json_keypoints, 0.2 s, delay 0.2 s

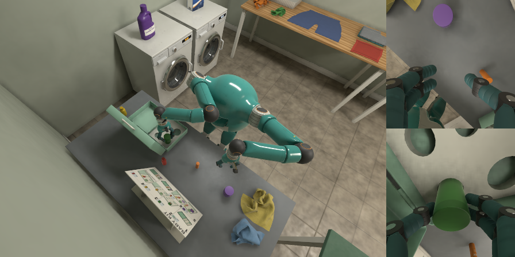R 437 -197 874, 9 22 -97, -95 32 -1, 38, tips 0 -28 145, 12 28 146, -12 26 146. L 418 227 1020, 0 0 -100, 71 -71 0, 41, tips 0 29 145, 12 -28 146, -12 -28 146. Base. Camera 821 242 1967, -43 -27 -86, -59 80 5
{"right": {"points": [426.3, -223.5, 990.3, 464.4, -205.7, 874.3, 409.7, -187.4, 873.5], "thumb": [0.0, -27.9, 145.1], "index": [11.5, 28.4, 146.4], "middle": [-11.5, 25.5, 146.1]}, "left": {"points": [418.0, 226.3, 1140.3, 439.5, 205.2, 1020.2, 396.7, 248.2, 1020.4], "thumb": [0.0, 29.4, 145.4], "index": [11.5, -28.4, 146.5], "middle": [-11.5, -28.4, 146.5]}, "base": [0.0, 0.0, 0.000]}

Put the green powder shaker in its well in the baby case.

{"right": {"points": [426.2, -223.5, 983.0, 467.5, -206.7, 867.0, 406.1, -186.2, 866.1], "thumb": [0.0, -32.3, 145.3], "index": [11.5, 32.5, 146.7], "middle": [-11.5, 29.6, 146.4]}, "left": {"points": [417.8, 226.5, 1140.2, 439.4, 205.4, 1020.1, 396.4, 248.5, 1020.2], "index": [11.5, -28.8, 146.5], "middle": [-11.5, -28.8, 146.5]}, "base": [0.0, -0.1, 0.000]}
